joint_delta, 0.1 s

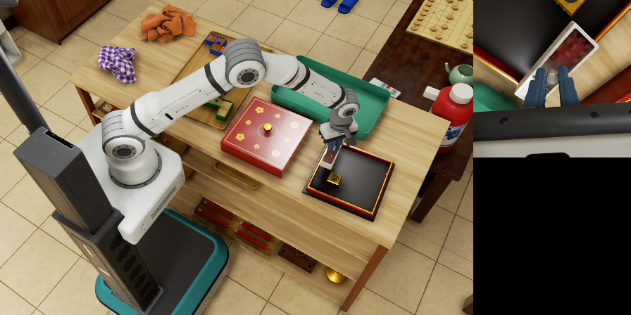R joints 48 54 78 -1 48 83, 492 -481 80, 0 -1 -100, -76 64 0, 15. Torso joints 546. Base. Camera -400 -681 1314, 46 31 -83, 53 -85 -2

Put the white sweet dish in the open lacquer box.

R501504500506495495485 B500500500
